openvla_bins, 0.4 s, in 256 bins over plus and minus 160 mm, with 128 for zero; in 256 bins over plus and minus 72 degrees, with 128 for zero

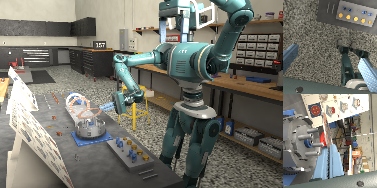R -200 75 1118, -87 31 -39, -19 -93 -31, 2. L 103 -184 745, -1 97 23, -46 -21 86, 110. Base. Camera 1355, 1 -97 -23

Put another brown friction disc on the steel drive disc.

129 132 127 129 128 129 1 128 128 128 128 128 128 255 128 128 128
